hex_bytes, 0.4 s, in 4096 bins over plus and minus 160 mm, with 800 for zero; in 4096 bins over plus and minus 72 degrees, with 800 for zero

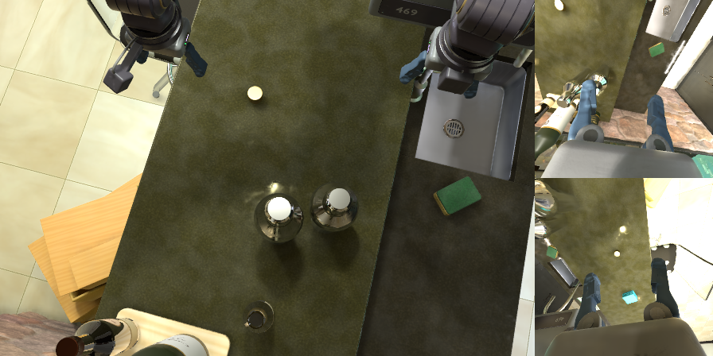R -146 652 326, 0 100 0, -97 0 25, 72. L 225 629 282, 0 100 0, 97 0 -25, 72. Base. Camera 1053, -1 97 23, 100 1 0

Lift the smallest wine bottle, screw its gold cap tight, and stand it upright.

80080080080080080000080080080080080080000072B4D388C
